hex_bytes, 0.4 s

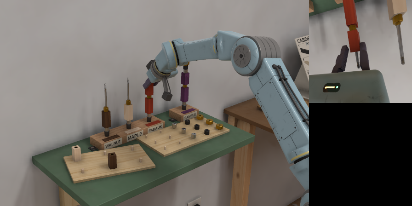R -18 547 1461, -44 73 52, -76 0 -65, 30. Base. Camera 1598, 0 39 92, 100 -1 0

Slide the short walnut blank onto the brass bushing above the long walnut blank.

83B82D77080080080094C800800800
